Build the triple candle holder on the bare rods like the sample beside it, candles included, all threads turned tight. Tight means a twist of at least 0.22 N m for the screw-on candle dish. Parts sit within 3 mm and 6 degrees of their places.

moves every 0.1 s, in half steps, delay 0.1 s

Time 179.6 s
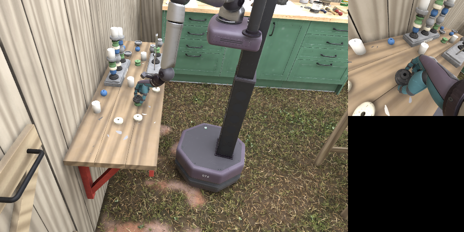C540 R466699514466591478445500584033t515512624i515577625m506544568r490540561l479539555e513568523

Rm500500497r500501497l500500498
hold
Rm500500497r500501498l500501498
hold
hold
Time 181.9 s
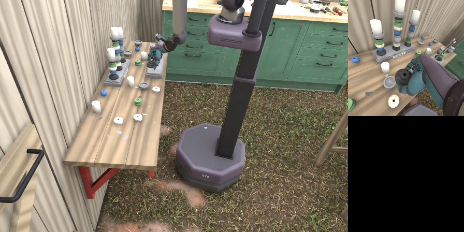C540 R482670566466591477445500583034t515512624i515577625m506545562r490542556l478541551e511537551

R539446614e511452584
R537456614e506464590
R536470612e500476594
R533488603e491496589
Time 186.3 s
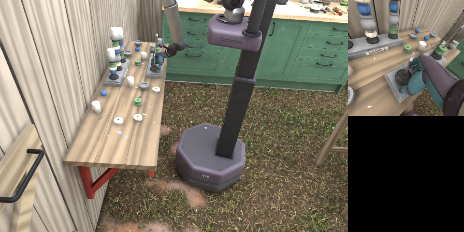C540 R483697594466591478445500584036t516511624i515578625m506545562r490542556l478541551e495567574

Rt499491500i500511500m500499505r500500503l500500503
Rt499491500i500513500m500499506r500499504l500499503
Rt499492500i500512500m500500506r500499508l501498506
Ri500507499m500500506
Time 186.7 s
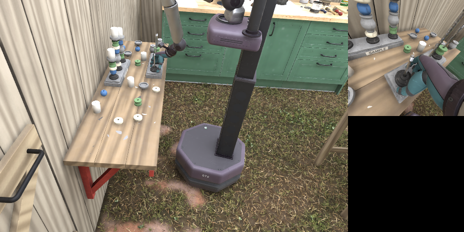C540 R483697594466591478445500584046t516505625i515589626m506544567r490541560l478541554e495567574

R502492499t498498500i500502500m500500506r500500505l501499505
R504482500t499506500i500495500
R510468505t499512500i500489501m500500499r500500499l500500499
R517456511t500510500m500500497r500500497l501500497
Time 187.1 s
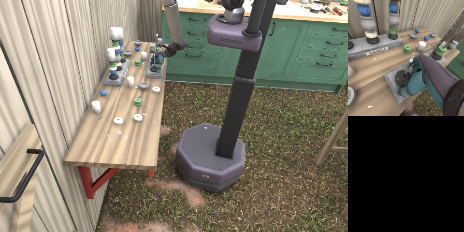C540 R483695594466591477445500584047t515505625i515589625m506544574r490541565l479539559e496566574

R520438514500498500500t500500499i500499500m500500501r500500501l500500501
R517420511500496500500t500496500r500500502l500500502
R510404503500492500500t500496500l500500502
R498400490500490500500e545390489
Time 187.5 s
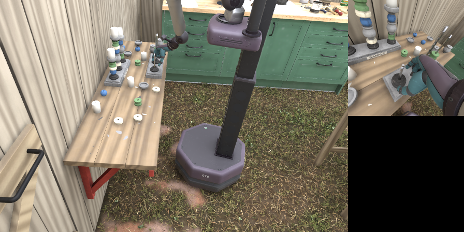C540 R486684596466591477444500583041t515508624i515586626m506544574r490540566l478539559e498557576

R488410475500488500500e546400476
R480430458500490500500
R480456443500492500500
R487478432
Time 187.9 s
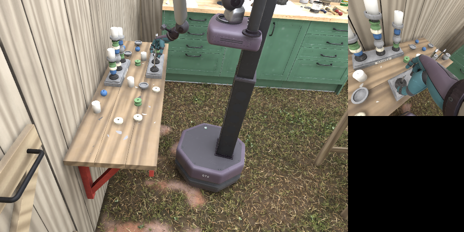C540 R484670591468591475439500579042t515508625i515586626m506544574r490540566l479539559e506540573

R501502418498500501500
R515522411498504501500
R524550405500508500500
R528572406500508500500
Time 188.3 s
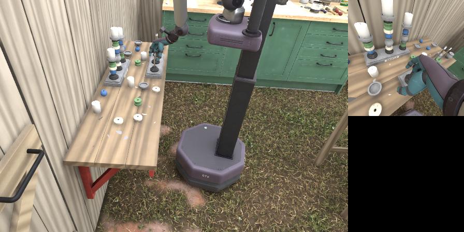C540 R484672575468591475440500580042t515508625i515586626m506544574r490540566l479539559e507540558

R529586408500508500500e483594404
R528590410500508500500
R528586410500508500500
R530580416
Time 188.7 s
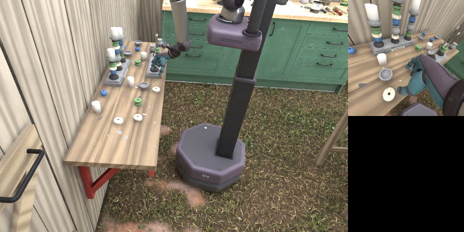C540 R488685561467591477443500582042t515508625i515586626m506544574r490540566l479539559e505552546

R524566435500504500500
R517552459
R508530482
hold
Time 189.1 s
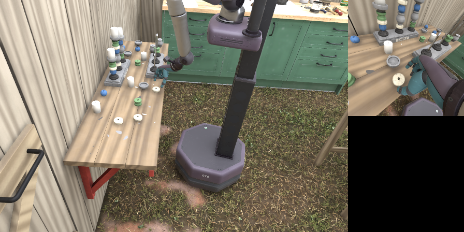C540 R491696550466591478445500584042t515508625i515586626m506544574r490540566l479539559e506565536

R502502499
hold
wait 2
R496514500
R490528495t500505500i500496500
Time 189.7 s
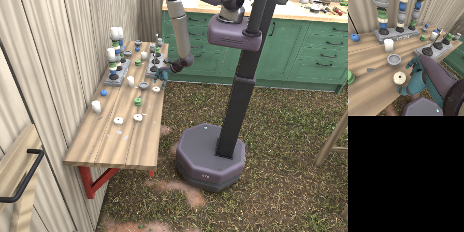C540 R492698549466591478445500584042t515508625i515586626m506544574r490540566l479539559e506567535

R487540494
R489538494i500496500
R494526496t500503500i500495500
R499512498t500503500
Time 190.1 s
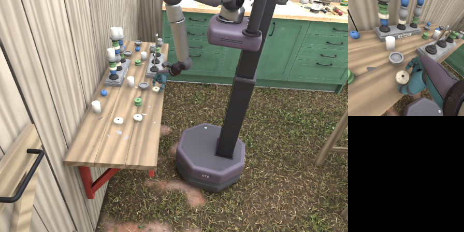C540 R489704548466591478445500584036t515512625i515582626m506544574r490540566l479539559e505573535

Rt500503500i500495500
R503500501t500503500i500495500
Rt500504500i500495500
Rt500504500i500494500
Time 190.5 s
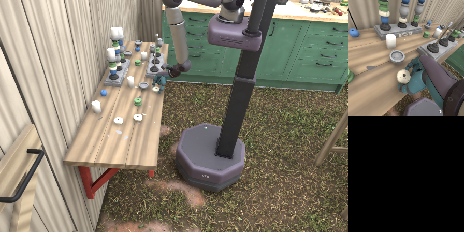C540 R489705548466591478445500584029t515516625i515576626m506544574r490540566l479539559e505574535

Rt500500499i500499500
R503496501t500505499i500495499m500500499
R502482506t501511499i501490498m500500497r500500497l500501498
R503464514t501515498i501485497l501500497
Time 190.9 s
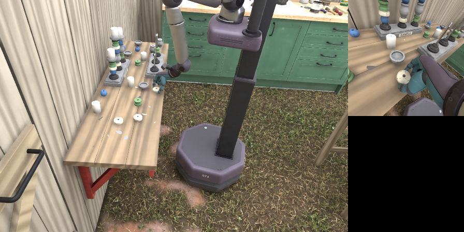C540 R489705548466591478445500584027t515516624i515574625m507544574r490540566l479539559e505574535

R503440537m500500497r500500497l501501497
R506422560t501515497i502484497m500500497r500500497l501501498
R506408577i502485497m500500497l501500498
R504400584m500500497r500500497l500500498
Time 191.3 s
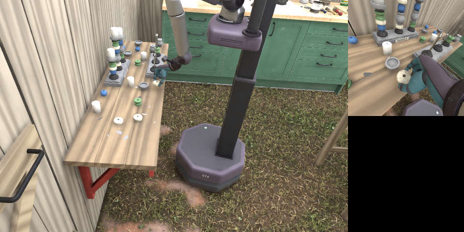C540 R489693556466591478445500584026t515518624i515573625m507544569r490541561l479540555e504562540

R503396587m500500497l500500498e513398561
R501396587m500500497r500501497l500500498e522394564
R499396586e531394570
R497400589m500500497r500501497l500501498e536394578
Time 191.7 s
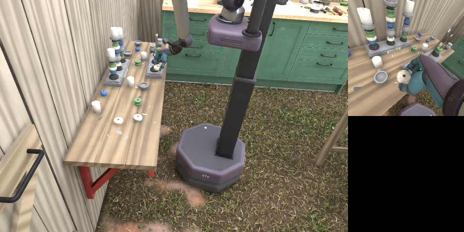C540 R489677569466591478445500584026t515518624i515573625m507544566r490541559l479540553e506548549

R496404596e543398584
R495408600e551404588
R496410602t500515498m500501499r500501499l500501499e561406588
R499412603e571410586
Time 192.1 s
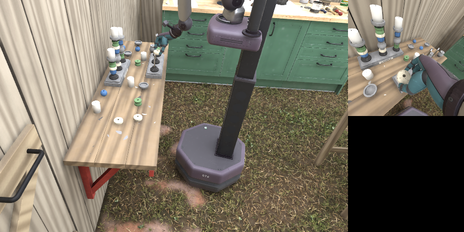C540 R488659588466591477445500584026t515518624i515573625m507544563r490542556l478541551e515526567

R502416606500498500500e581418583
R507420609
R512434609
R518450609
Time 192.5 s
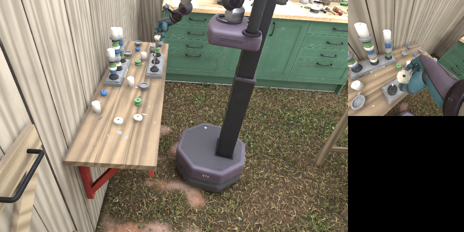C540 R488646603467591477444500583026t515518624i515573625m507545563r490542556l478542551e526516578

R519476600500502500500
R519494589
R513506563
R507510540
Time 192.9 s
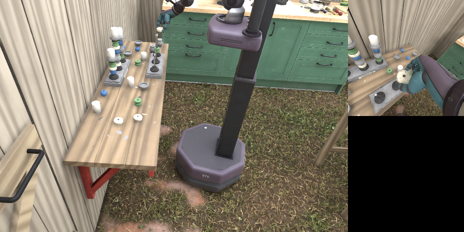C540 R491642622467591477445501583026t515518624i515573625m507545563r490542556l478542551e535511593

hold
R502504506
hold
hold
hold
